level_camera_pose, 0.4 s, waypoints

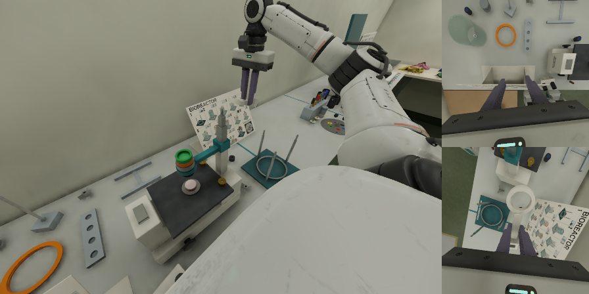R 101 249 545, 0 100 0, -78 0 63, 19. L -417 215 -9, -1 100 -1, 66 1 75, 55. Base. Head -44 42. Camera 1364, 0 67 74, 100 0 0
R525562386500600500422500563019 L396554248499600499566501575055 B500500500 E500500

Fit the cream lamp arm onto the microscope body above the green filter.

R525562386500600500422500563000 B514499423
